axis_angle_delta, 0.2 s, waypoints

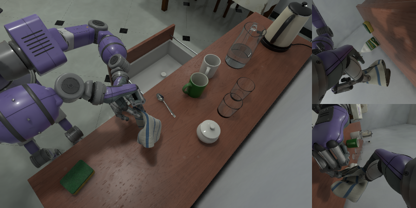R 522 298 1026, 72 18 -67, -6 98 19, 0, tips 15 35 125, 17 51 126, 7 45 63, -10 43 55. L 482 294 968, 100 2 3, -2 100 0, 29, tips 15 -17 125, 15 -77 126, 6 -44 75, -10 -41 66. Camera 728 101 1545, -32 41 -85, 70 71 8

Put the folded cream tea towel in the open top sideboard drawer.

right position: -0.1 0.0 0.0; thumb: 0.1 1.8 -0.6; index: 0.3 -1.7 -0.7; middle: 0.0 0.0 0.1; ring: 0.0 -0.1 0.1
left position: 2.7 0.2 0.0; rotation: 0.01 0.94 -0.33 3.5; gripper: 2.9; thumb: 0.0 0.1 0.0; index: 0.0 0.0 0.0; middle: 0.0 0.0 -0.1; ring: 0.0 0.0 -0.1
